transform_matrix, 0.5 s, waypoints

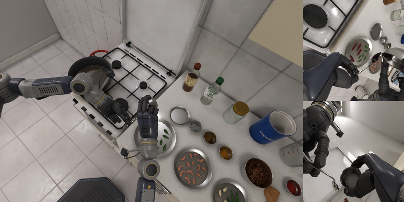R 585 3 231, 88 39 -27, 4 51 86, 56, tips 15 8 125, 24 79 125, 6 78 125, -10 42 56, -22 41 51. L 491 33 165, -9 -98 -15, -40 -11 91, 0, tips 15 -39 124, 23 -53 125, 6 -51 126, -10 -43 56, -22 -42 51. Camera 322 -173 815, 42 27 -87, 65 -76 8
right matrix: -0.477 0.036 0.878 0.585 0.765 0.509 0.395 0.003 -0.432 0.860 -0.271 0.231; gripper: 0.056; thumb: 0.015 0.008 0.125; index: 0.024 0.079 0.125; middle: 0.006 0.078 0.125; ring: -0.010 0.042 0.056; little: -0.022 0.041 0.051
left matrix: 0.914 -0.395 -0.087 0.491 -0.140 -0.107 -0.984 0.033 0.380 0.912 -0.153 0.165; gripper: 0.000; thumb: 0.015 -0.039 0.124; index: 0.023 -0.053 0.125; middle: 0.006 -0.051 0.126; ring: -0.010 -0.043 0.056; little: -0.022 -0.042 0.051

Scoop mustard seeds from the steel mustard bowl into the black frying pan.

right gripper: 0.041; thumb: 0.016 0.033 0.122; index: 0.022 0.066 0.123; middle: 0.005 0.065 0.122; little: -0.021 0.041 0.051
left matrix: 0.914 -0.396 -0.087 0.491 -0.140 -0.107 -0.984 0.033 0.380 0.912 -0.153 0.165; thumb: 0.014 -0.047 0.121; index: 0.022 -0.049 0.124; middle: 0.006 -0.047 0.123; ring: -0.011 -0.043 0.055; little: -0.022 -0.041 0.051
